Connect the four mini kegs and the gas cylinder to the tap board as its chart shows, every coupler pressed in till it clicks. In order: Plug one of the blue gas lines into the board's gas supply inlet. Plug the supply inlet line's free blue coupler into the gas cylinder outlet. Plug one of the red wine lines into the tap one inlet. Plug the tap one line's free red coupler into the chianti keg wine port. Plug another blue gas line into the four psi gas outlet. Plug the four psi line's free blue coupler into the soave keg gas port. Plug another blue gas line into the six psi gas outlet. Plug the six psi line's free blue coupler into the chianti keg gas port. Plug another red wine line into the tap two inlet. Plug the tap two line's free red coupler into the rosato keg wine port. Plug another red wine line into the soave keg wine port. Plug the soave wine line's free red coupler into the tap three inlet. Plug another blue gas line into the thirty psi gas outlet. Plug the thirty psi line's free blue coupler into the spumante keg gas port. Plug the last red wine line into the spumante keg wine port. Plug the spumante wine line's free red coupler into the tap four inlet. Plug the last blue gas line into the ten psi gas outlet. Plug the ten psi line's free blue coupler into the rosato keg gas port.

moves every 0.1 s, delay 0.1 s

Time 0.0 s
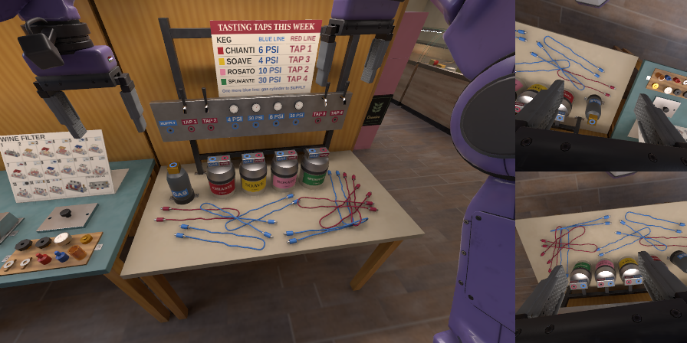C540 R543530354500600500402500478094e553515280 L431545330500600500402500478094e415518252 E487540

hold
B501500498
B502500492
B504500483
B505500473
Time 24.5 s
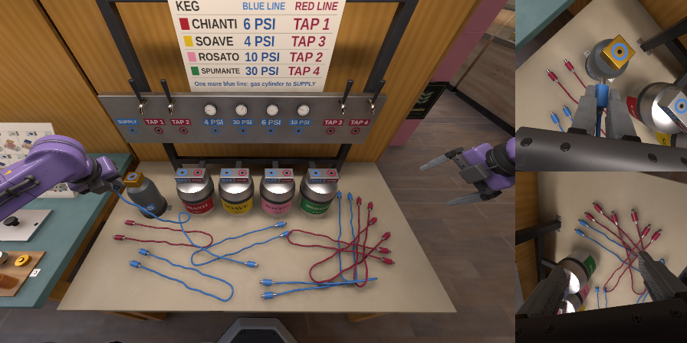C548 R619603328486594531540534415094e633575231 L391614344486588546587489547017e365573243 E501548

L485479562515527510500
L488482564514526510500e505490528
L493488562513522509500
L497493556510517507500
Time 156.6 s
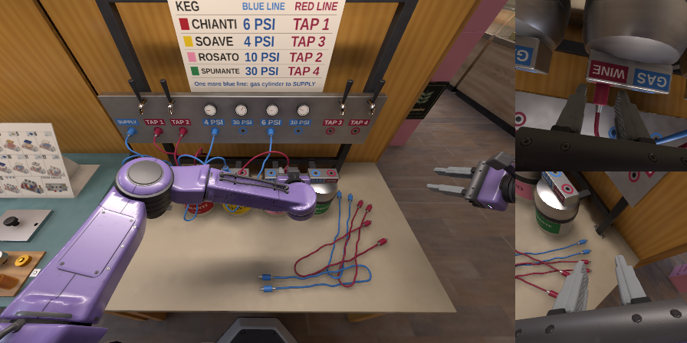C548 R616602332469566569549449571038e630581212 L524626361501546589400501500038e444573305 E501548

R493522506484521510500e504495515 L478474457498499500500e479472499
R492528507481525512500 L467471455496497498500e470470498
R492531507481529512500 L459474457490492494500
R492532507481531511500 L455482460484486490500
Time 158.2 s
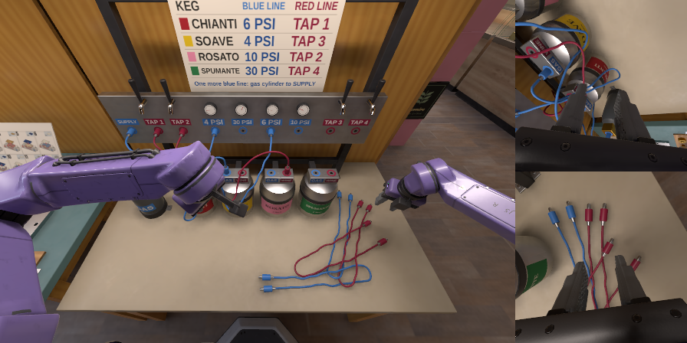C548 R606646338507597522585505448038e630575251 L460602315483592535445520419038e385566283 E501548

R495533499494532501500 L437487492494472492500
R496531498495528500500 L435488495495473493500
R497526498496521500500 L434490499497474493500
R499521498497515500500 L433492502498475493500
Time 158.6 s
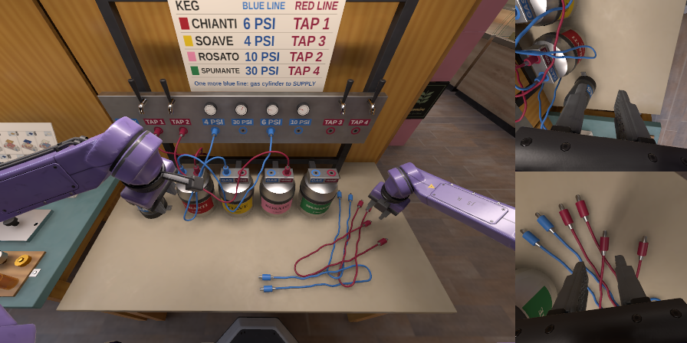C548 R605658338512599510559501419038e627577260 L437598313484596522477518404038e372567264 E501548

R500513499499508500500 L432494506499477492500
L432497509500478492500
R500501500 L432500513501480491500
L433504517502481490500
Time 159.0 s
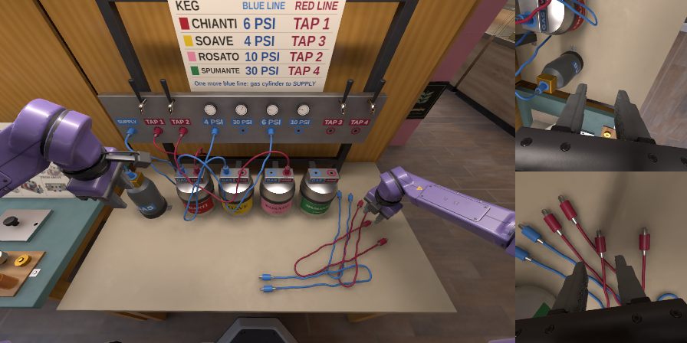C548 R604663338513599507550500413038e626578261 L413596315488598517506518402038e365570246 E501548

L434508522504484488500
L438511526506487486500
L448513527508490485500
L460514526510493484500
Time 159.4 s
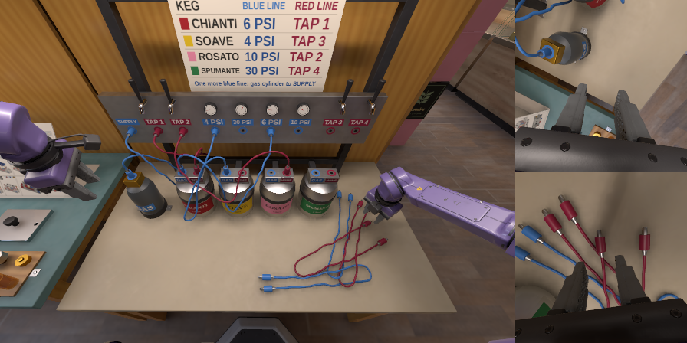C548 R604663338513599507550500414038e626578261 L391599323501598521528520406038e364573236 E501548

L473514521509496487500
L483512515507498491500
L492508508504499495500
hold
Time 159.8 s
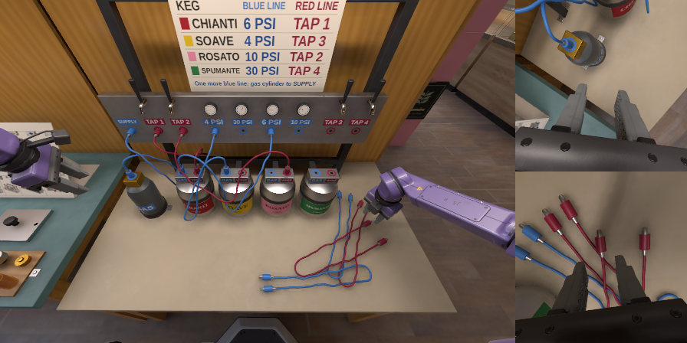C548 R604663338513599507550500414038e627578261 L382603330513595529535523409038e364573233 E501548

L499501501
hold
hold
R501507500500501499500
R503515501501501498500
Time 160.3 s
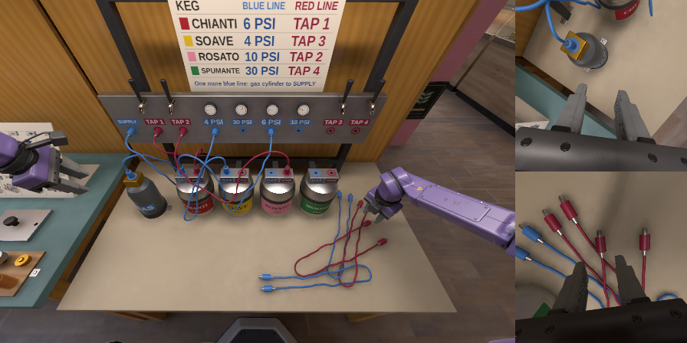C548 R604663338513599507550500414038e626578261 L381604330515594531536524410038e364574233 E501548

R505526502503503495500
R506531503505504492500
R505532502505504493500
R503530501503502495500
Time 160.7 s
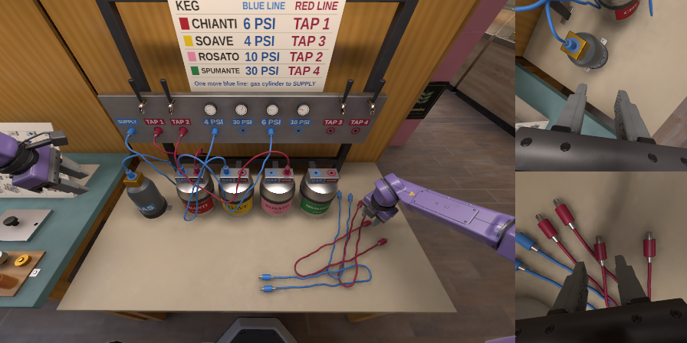C548 R606671339519598510547500412038e625580264 L381604330515594531536524410038e364574233 E501548

R502524500
R501518501501500499500
R501512500
R500507500
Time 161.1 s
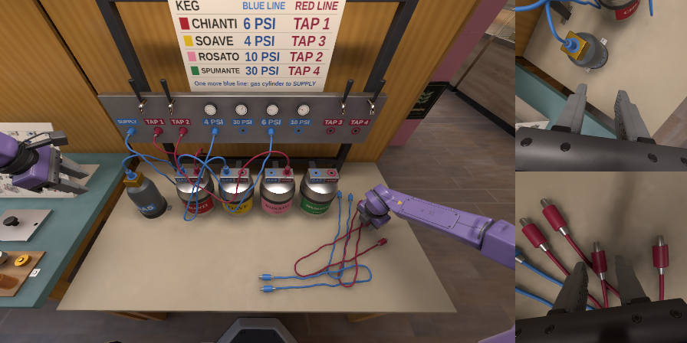C548 R607681339523597512546500411038e623584267 L381604330515594531536524410038e364574233 E501548

R499504499
hold
R500500500
R500500500500500500462
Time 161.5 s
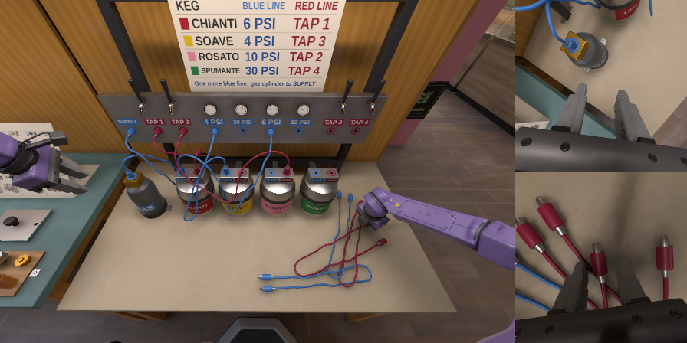C548 R607682339523596512546500411038e623584267 L381604330515594531536524410038e364574233 E501548

hold
R500500500
hold
hold
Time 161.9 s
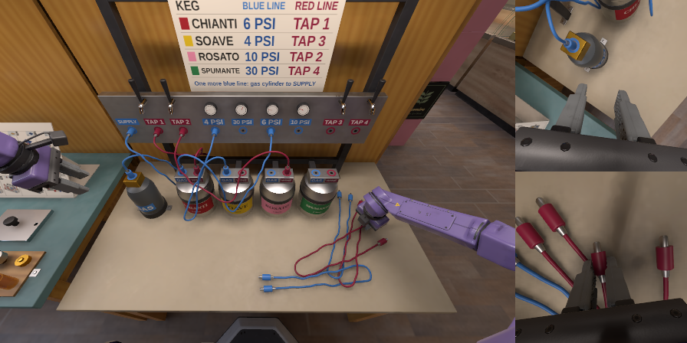C548 R607682339523596512546500411017e623584267 L381604330515594531536524410038e364574233 E501548

hold
R499492497
R496484494
R487474487499501503500
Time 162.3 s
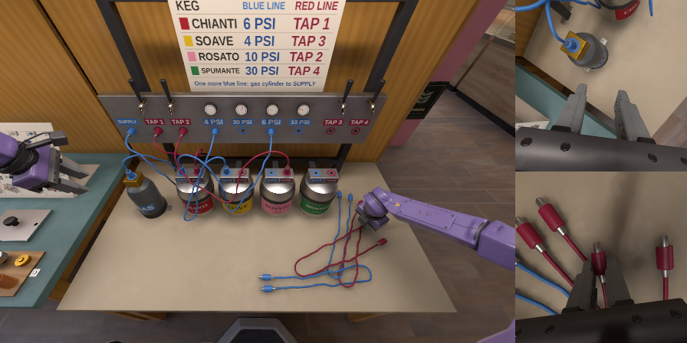C548 R607682339523596512546500411017e623584267 L381604330515594531536524410038e364574233 E501548

R476470481497502508500
R461468474493502516500
R450470470490503523500
R442471469488503528500
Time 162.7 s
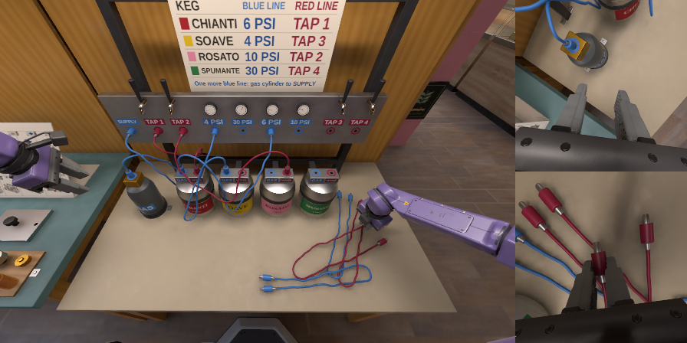C548 R597670331512599508544502410017e627579260 L381604330515594531536524410038e364574233 E501548

R439472469487503530500
R438469471487503530500
R438467472487503530500
R439464474487504530500
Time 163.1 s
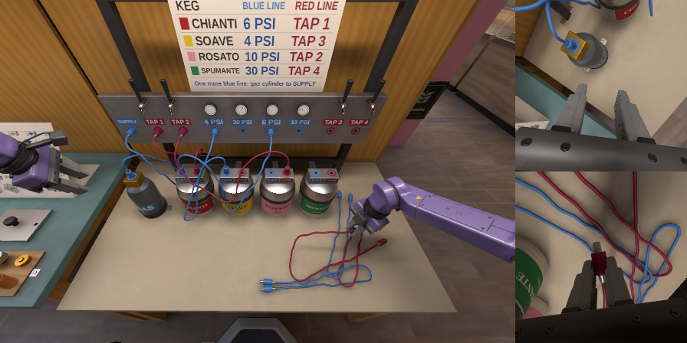C548 R575660320477597493539503408017e629578256 L381604330515594531536524410038e364574233 E501548

R439462475487504530500
R440459477487504530500e501504496
R441456478488504529500 Le501498499
R441454480488504528500
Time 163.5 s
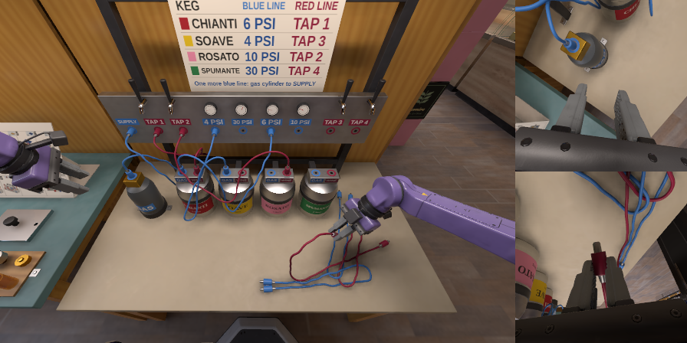C548 R553646312444581481534502406017e629579254 L381604330515594531536524410038e364574233 E501548

R441451483488504527500
R440450486488505526500
R440448489489506524500e495507511
R440447493490507522500
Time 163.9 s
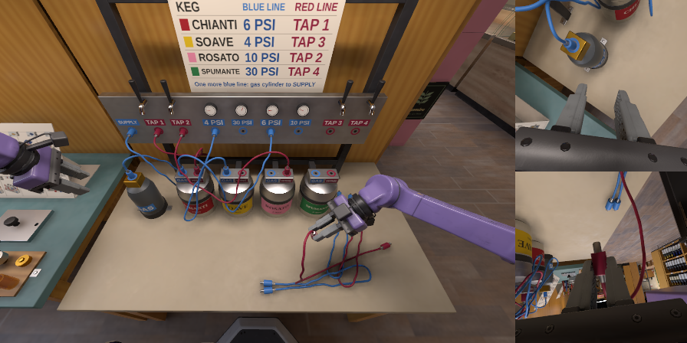C548 R532629305421555475529498404017e628580257 L381605330515594531536524410038e364574233 E501548

R440447498491508520500
R438449506492510518500
R438452514493512515500
R440458527495516512500
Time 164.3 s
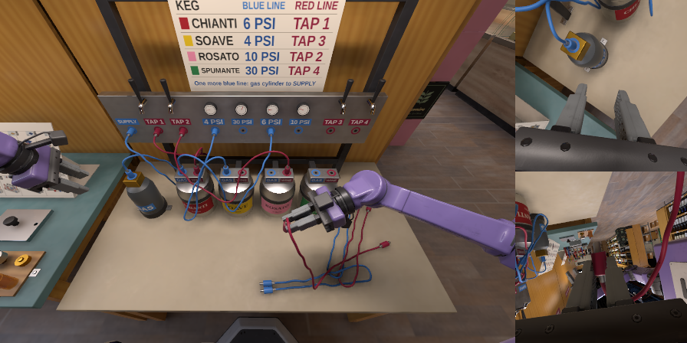C548 R510610305408533479520493402017e624581266 L381604330515594531536524410038e364574233 E501548

R443465539497520509500
R451477553499525505500
R460489563501528501500
R472501569503530498500
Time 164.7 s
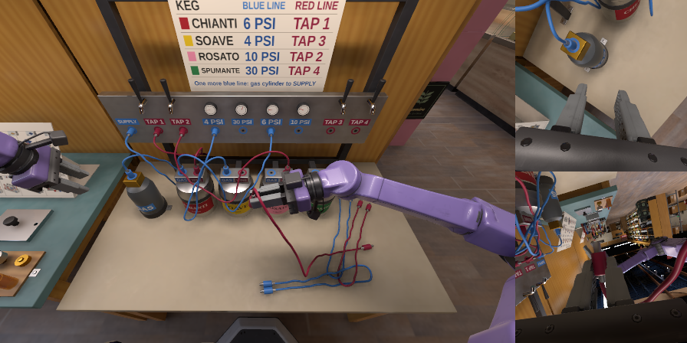C548 R491599320403524501497491400017e615579279 L381604330515594531536524410038e364574233 E501548

R481511572504529496500
R491521573504528495500
R498529572504526494500
R502533564503520495500
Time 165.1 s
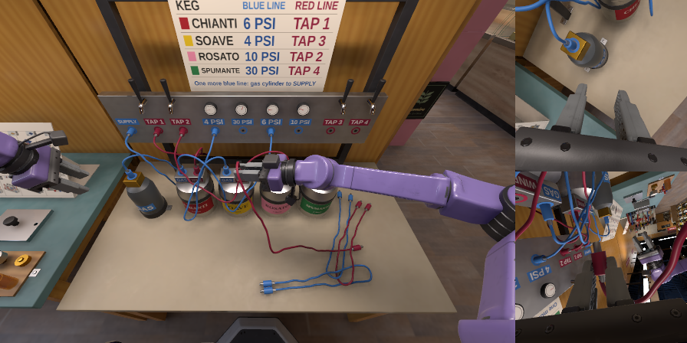C548 R484604345410528534463496407017e603566290 L381604330515594531536524410038e364574233 E501548

R503534553502513496500
R502530538501507498500
R501523526
R501514515
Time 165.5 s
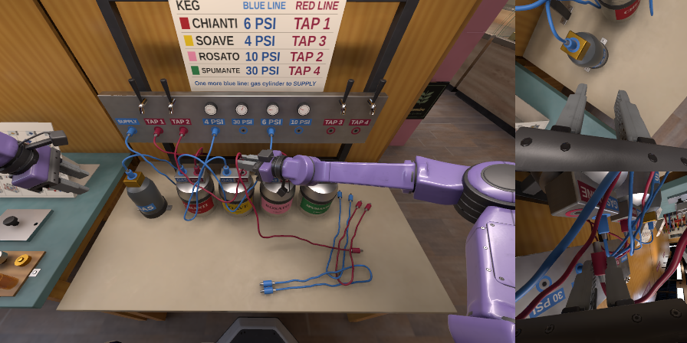C548 R484615362418531548450500413017e596570295 L381604330515594531536524410038e364574232 E501548

hold
hold
hold
hold
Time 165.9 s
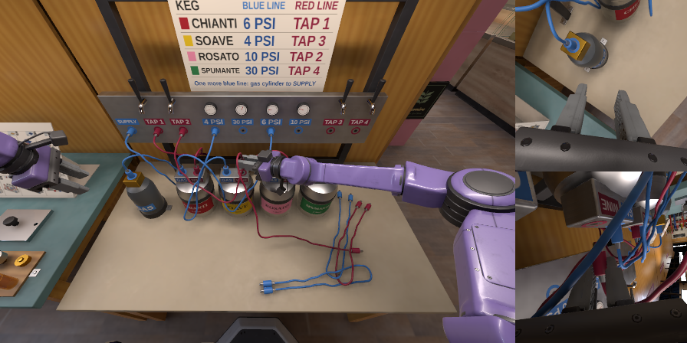C548 R484618365418530548449500414017e595572295 L381604330515594531536524410038e364574233 E501548

hold
hold
hold
hold
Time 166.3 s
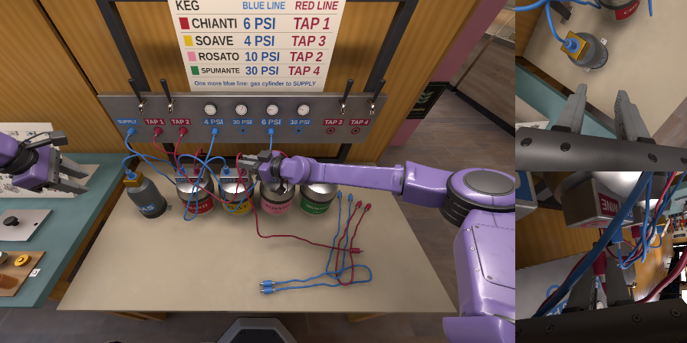C548 R484618365418530548449500414017e595572295 L381604330515594531536524410038e364574233 E501548

hold
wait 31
R500499499
R499493496
R498485492
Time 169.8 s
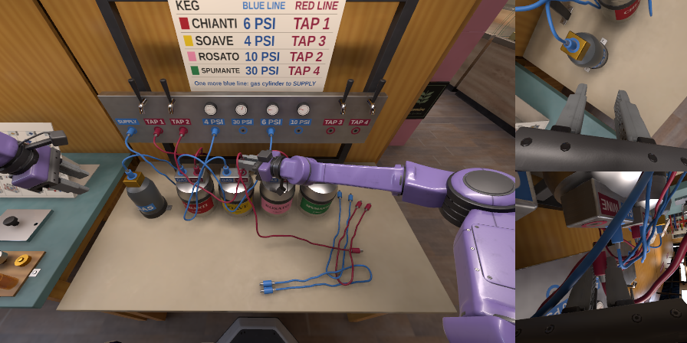C548 R484617365418530548449500414017e595571295 L381604330515594531536524410038e364574233 E501548

R493473486
R486463480
R474455476
R463451474
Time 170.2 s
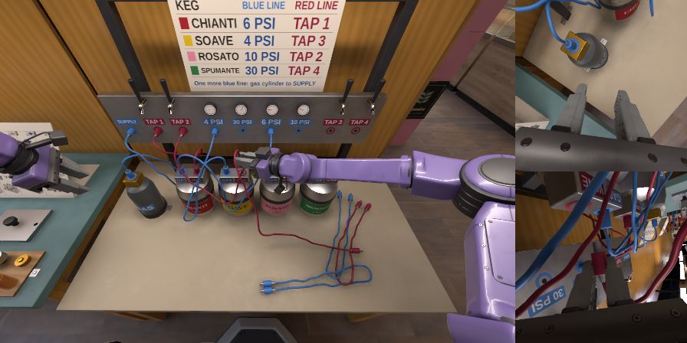C548 R482609361418530548449500414017e594561294 L381604330515594531536524410038e364574232 E501548

R452453475
R445459478
R437468483
R433475487
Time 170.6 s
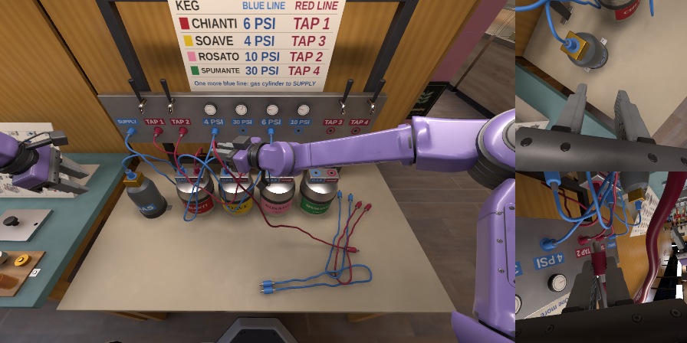C548 R464591351418531548449500414017e573535291 L381604330515594531536524410038e364574233 E501548

R432483490
R441489490
R479494479499499500500
R521495467498497499500
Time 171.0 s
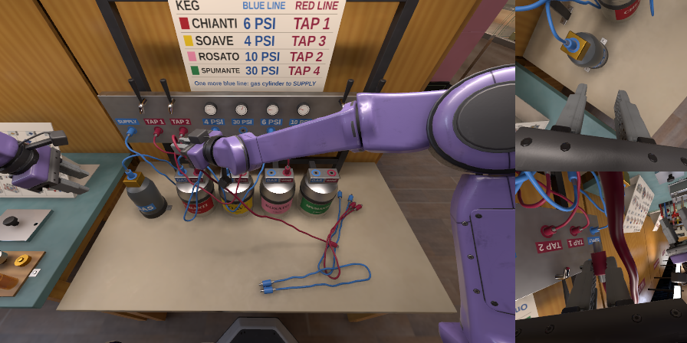C548 R443586348418531548449500414017e553527287 L381604330515594531536524410038e365574233 E501548

R553496458497494498500e555479484
R564496456495492497500
R566500461494491496500
R564506471494490496500
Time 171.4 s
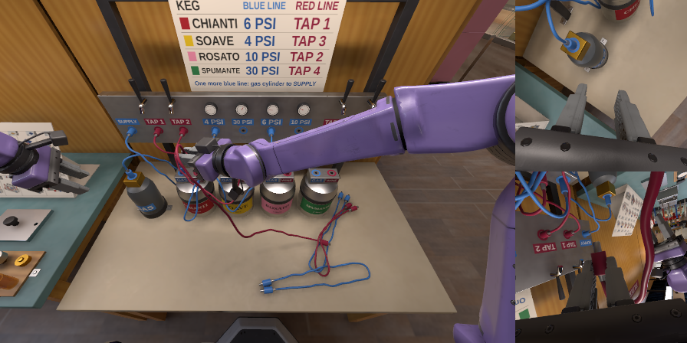C548 R455584335416534543454498411017e564520280 L381604330515594531536524410038e364574233 E501548

R558520493496492497500
R552533516
R539543537499500500500
R527547550501504501500
